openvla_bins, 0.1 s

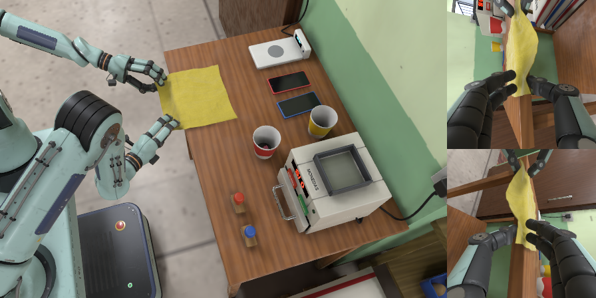R -177 -76 1172, 50 -61 61, 34 -51 -79, 11, tips 0 -15 177, 15 17 178, -15 20 178. L -230 -233 1251, 92 35 16, -33 51 79, 17, tips 0 20 177, 15 -20 178, -15 -20 178. Camera 1878, 1 -45 -89

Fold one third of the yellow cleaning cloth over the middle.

127 128 128 128 128 128 1 128 129 128 128 127 128 128 127 128 127 128 128 128 128 128 14 128 127 128 128 129 128 128 129 128
